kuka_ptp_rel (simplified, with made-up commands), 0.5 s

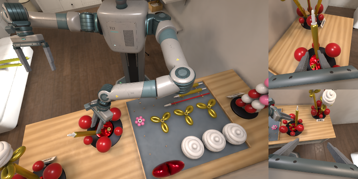R joints 125 78 -88 133 -81 91 -134, 474 -378 396, 49 9 -87, 17 -98 0, 128. L joints 93 18 -99 101 61 -59 57, 691 -71 170, 47 -34 -81, -58 -81 0, 39. Torso joints 682. Base. Camera 832 217 882, -51 -13 -85, -16 99 -6

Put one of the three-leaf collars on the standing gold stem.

R: PTP_REL {A1 -1.10, A2 0.52, A3 0.22, A4 0.54, A5 -0.70, A6 -0.52, A7 -0.05}
L: PTP_REL {A1 -3.25, A2 14.91, A3 -2.71, A4 14.70, A5 -9.77, A6 2.19, A7 2.94}
SET_torso({t1 6.2})
